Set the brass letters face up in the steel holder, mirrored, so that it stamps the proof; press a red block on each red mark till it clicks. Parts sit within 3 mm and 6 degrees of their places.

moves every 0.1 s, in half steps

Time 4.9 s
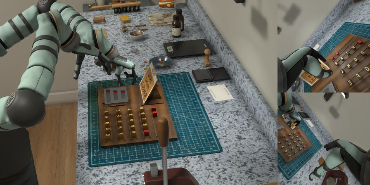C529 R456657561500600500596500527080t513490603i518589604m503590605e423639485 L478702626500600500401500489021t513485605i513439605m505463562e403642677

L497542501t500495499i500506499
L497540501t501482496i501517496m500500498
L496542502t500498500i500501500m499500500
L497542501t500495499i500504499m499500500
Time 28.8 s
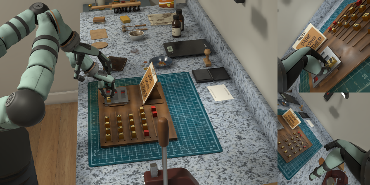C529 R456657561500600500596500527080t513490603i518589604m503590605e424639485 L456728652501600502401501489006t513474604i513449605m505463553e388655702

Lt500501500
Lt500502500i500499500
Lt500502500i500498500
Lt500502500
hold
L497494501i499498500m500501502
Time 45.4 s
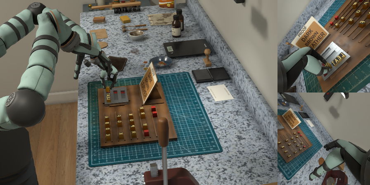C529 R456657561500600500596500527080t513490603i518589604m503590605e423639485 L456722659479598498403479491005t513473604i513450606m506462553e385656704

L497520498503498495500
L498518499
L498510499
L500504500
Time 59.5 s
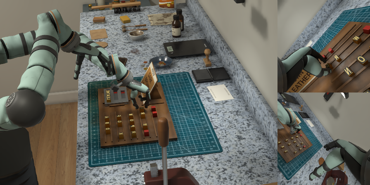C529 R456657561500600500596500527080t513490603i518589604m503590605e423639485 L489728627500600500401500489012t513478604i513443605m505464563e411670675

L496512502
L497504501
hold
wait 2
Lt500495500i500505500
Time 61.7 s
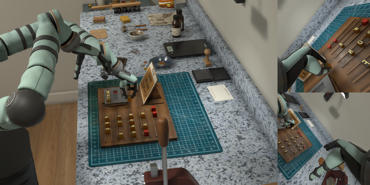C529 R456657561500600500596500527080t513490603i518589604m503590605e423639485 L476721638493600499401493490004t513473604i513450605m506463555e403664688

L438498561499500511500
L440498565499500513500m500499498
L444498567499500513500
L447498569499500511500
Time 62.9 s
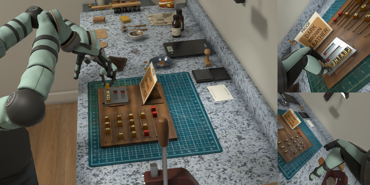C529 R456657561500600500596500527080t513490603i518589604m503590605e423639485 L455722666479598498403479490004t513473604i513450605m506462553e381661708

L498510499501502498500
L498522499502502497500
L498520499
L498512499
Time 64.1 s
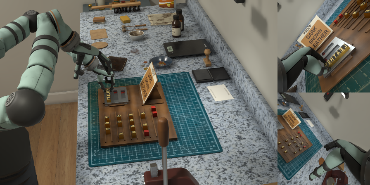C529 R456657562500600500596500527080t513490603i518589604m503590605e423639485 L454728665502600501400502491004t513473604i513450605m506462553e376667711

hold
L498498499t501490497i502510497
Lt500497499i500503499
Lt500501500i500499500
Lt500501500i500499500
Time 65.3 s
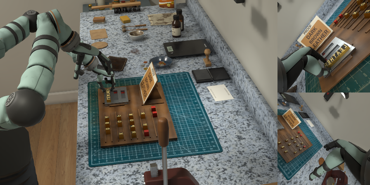C529 R456657561500600500596500527080t513490603i518589604m503590605e423639485 L454728665501600501400501491010t513477604i513445605m506463556e376666711

L499472490
L499474477
L502482453m500500502
L502490428m500500502e548492472
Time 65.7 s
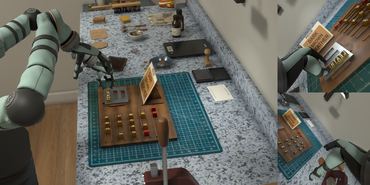C529 R455657562500600500596500527080t513490603i518589604m503590605e423639485 L455723660501600501400501490010t513477604i513445606m506464560e379664709

L503494417
L504496415499500502500
L503498414
L502498416
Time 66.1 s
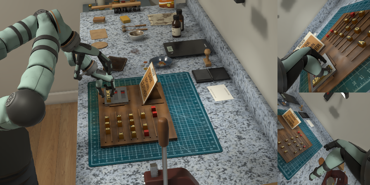C529 R456657561500600500596500527080t513490603i518589604m503590605e424639485 L456723641500600501400501490010t513477604i513445606m506464562e392663700

L502496416
L503496417
L503498417
L502498416499500502500
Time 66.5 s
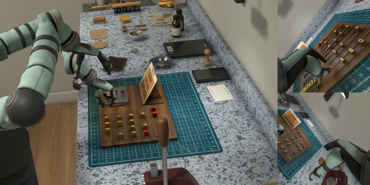C529 R456657561500600500596500527080t513490603i518589604m503590605e423639485 L457723622500600501400500490010t513477604i513445606m506464562e403663687

L503500419
L502502423
L500502443
L499500465
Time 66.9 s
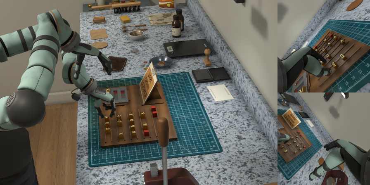C529 R456657561500600500596500527080t513490603i518589604m503590605e423639485 L457724606499600501400499490010t513477604i513445606m506464562e411663674

L497498485
hold
hold
hold
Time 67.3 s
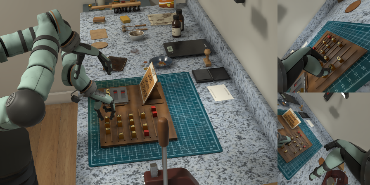C529 R456657561500600500596500527080t513490603i518589604m503590605e423639485 L457724604499600500400499490010t513477604i513445606m506464562e412663672

L500514500498496499500t500502500i500498500
L500528500
L497524501500498500500
L497514501
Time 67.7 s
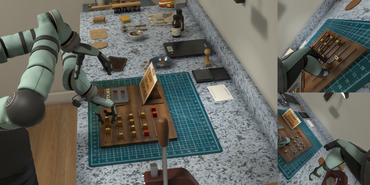C529 R456657561500600500596500527080t513490603i518589604m503590605e423639485 L458728604500600500401500488013t513479604i513443606m506464562e412666671

hold
L496498502
hold
hold
Lt500498500i500503500
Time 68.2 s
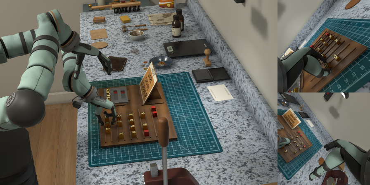C529 R456657561500600500596500527080t513490603i518589604m503590605e423639485 L458729604500600500401500488013t513479604i513443606m506464562e413667671

Lt500495500i500505500
Li500506500
Lt500496500i500506500
Lt500497500i500506500
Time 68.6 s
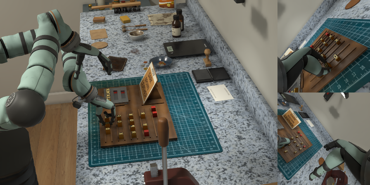C529 R456657561500600500596500527080t513490603i518589604m503590605e423639485 L458729604500600500401500488006t513475604i513448606m506464562e413667671

Lt500501500i500503499
Lt500495499i501507498
Lt501489497i502511496m500500498
L497494501t501485495i502512495m500500497
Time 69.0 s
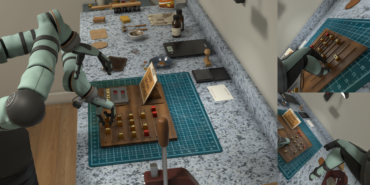C529 R456657561500600500596500527080t513490603i518589604m503590605e423639485 L458729604500600500401500488005t513475604i513451605m506464561e413667671

L497482501
L498468503t501485495i502513495m500500497
L499462511499500502500t501487496m500500497
L501464523500500504500
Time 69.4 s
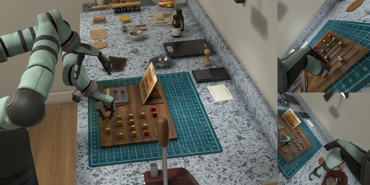C529 R456657561500600500596500527080t513490603i518589604m503590605e423639485 L458723605499600500401499488004t513473604i513450605m506464557e412664672

L505476549500500509500m500500497
L510488572499500511500
L510494591498502512500
L511496603499502513500m500500498
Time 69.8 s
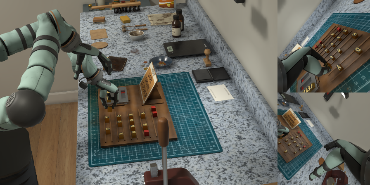C529 R456657561500600500596500527080t513490603i518589604m503590605e423639485 L460721622490599499401490489004t513473604i513450605m506464555e406663683

L511496605500502512500
L511498603499500511500
L509500593498500512500m500499499
L509500581499502511500
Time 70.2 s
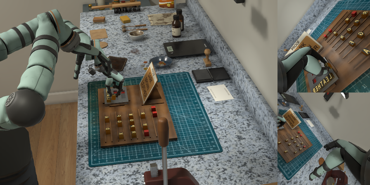C529 R456657561500600500596500527080t513490603i518589604m503590605e423639485 L463721643481598498402481490004t513473604i513450605m506463553e397664695

L506500559501500507500
L503500536
L500498516
hold
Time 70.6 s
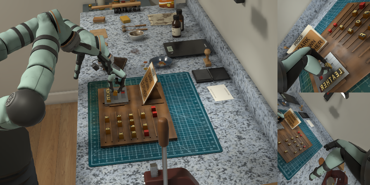C529 R456657561500600500596500527080t513490603i518589604m503590605e423639485 L464722650479598498403479490004t513473604i513450605m506463553e394665698

hold
L498510499502500497500
L498522499503498495500
L498520499
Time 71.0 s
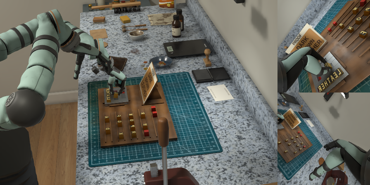C529 R456657561500600500596500527080t513490603i518589604m503590605e423639485 L464725650481598499402481489004t513473604i513450605m506463553e394667698

L498512499
L500504500
L503498499499500497500
L499500497500500488500
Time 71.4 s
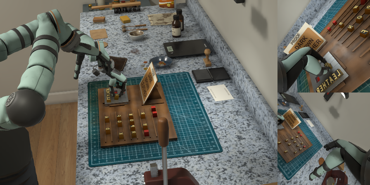C529 R456657561500600500596500527080t513490603i518589604m503590605e423639485 L465727650483598499402483489005t513474604i513450605m506463553e395668698

L492502498503500479500
L489504499504500472500
L489506496501500473500
L492502498500500484500
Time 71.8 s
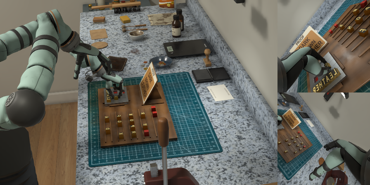C529 R456657561500600500596500527080t513490603i518589604m503590605e423639485 L464728649501600500401501489005t513474604i513450605m506463553e391671702

hold
hold
Lt502489497i502510497
Lt501496499i501503499
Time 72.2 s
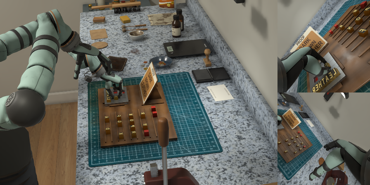C529 R456657561500600500596500527080t513490603i518589604m503590605e423639485 L464728649502600500401502489005t513474604i513450605m506463553e390671702

Lt500501500i500499500
Lt500502500
Lt500502500i500499500
Lt500503500i500498500
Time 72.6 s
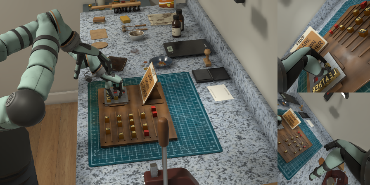C529 R456657561500600500596500527080t513490603i518589604m503590605e423639485 L464728649502600500401502489007t512475604i513448606m506463553e390671702

hold
Lt500503500
hold
L497488501t500504501
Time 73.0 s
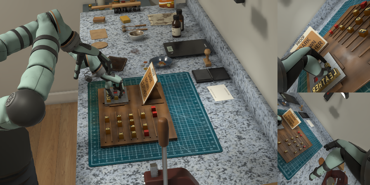C529 R456657561500600500596500527080t513490603i518589604m503590605e423639485 L464728649501600500401501489009t512476604i513446606m506463553e390671702

L498478499
L504472493t500502500
L513474482t500499500i499499500m500500501e519484483
L528484463t500498500m500501505
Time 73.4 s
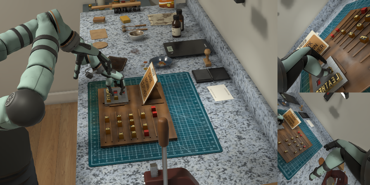C529 R455657561500600500596500527080t513490603i518589604m503590605e423639485 L466723647502600500401502489011t512478604i513446606m506463554e392668701

L543490444500502500500i500499500m500502504
L552494437i500499500m499501506
L551496435500500500500
L550496436500500500500m499499504
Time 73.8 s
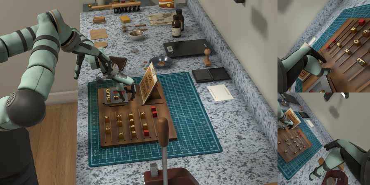C529 R456657561500600500596500527080t513490603i518589604m503590605e424639485 L477723633500600500401500489010t512477604i513445606m505464560e403669688

L550496436m500499503
L550500436498502499500
L547502442
L535502455500500500500
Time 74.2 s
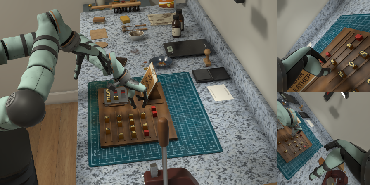C529 R456657561500600500596500527080t513490603i518589604m503590605e423639485 L488723619499600500400499490010t512477604i513444606m505463562e412671673

L520502472
L509500489499500497500
L501498498
hold
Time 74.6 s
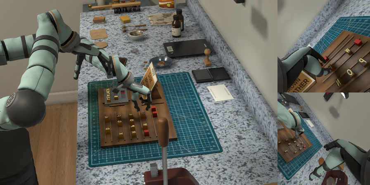C529 R456657561500600500596500527080t513490603i518589604m503590605e423639485 L490724617499600500401499490010t512477604i513444606m505463562e414672668

hold
L496512502t500502500i500498500
L496526502500498500500
L496524502
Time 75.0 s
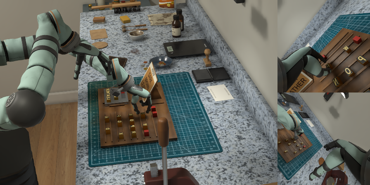C529 R456657561500600500596500527080t513490603i518589604m503590605e423639485 L490728617499600500401499489012t512478604i513443606m505463562e414674668

L497512501
hold
hold
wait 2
Lt500497500i500504500
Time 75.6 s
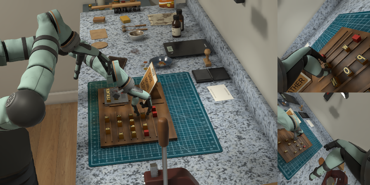C529 R456657561500600500596500527080t513490603i518589604m503590605e423639485 L490729617500600500401499489013t512479604i513443606m505463562e414675667

L496498502t500494500i500506500
Li500507500
Lt500495500i500507500
Lt500499500
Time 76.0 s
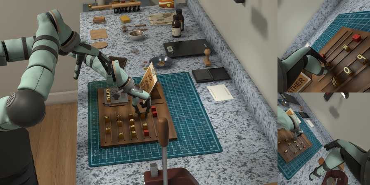C529 R456657561500600500596500527080t513490603i518589604m503590605e423639485 L490729617500600500401500489006t512474605i513448606m505463562e414676668

Lt501495499i501507498
Lt501490496i502511495m500500497
Lt502485495i503514494
L497494501i502513495
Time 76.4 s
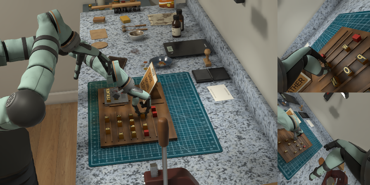C529 R456657561500600500596500527080t513490603i518589604m503590605e423639485 L490729617499600500401499489004t513474604i514450605m505463560e414676668

L497480501t501485495i502513495m500500497
L496466502
L491462508499500502500m500500497e496474507
L485464519500500504500
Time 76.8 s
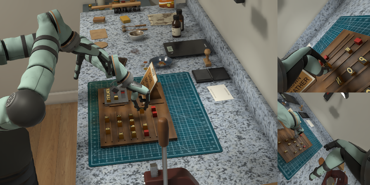C529 R456657561500600500596500527080t513490603i518589604m503590605e423639485 L489723618499600500401499489004t512473604i513450605m505463557e414672669

L470474541500500509500
L457486560499502511500t502486496m500500498
L448494572498502512500
L442498578499500513500
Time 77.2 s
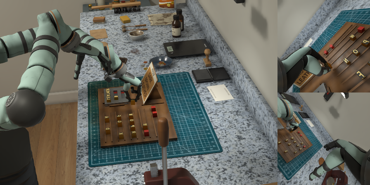C529 R456657561500600500596500527080t513490603i518589604m503590605e423639485 L480721631491600499401491490004t512473604i513450605m505463555e408669680

L441498579499500513500m500500498
L442498578498500515500
L444498574498500515500
L451500566499500513500
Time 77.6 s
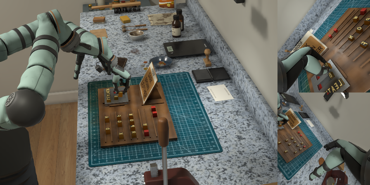C529 R456657561500600500596500527080t513490603i518589604m503590605e423639485 L468721648482598498402482490004t512473604i513450605m506463553e398667695

L463502548
L475502532
L487498515
hold
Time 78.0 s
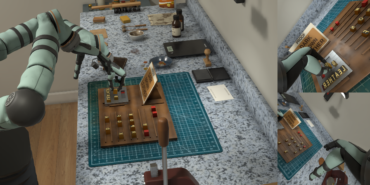C529 R456657561500600500596500527080t513490603i518589604m503590605e423639485 L464722653480598498403479490004t512473604i513450605m506463553e392667700

hold
L498498499
L497500501
L497510501
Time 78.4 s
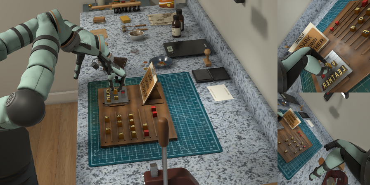C529 R456657561500600500596500527080t513490603i518589604m503590605e423639485 L464722653479598498403479490004t512473604i513450605m506463553e392667700

L497520501503498499500
L497518501
L498510499
L501504498
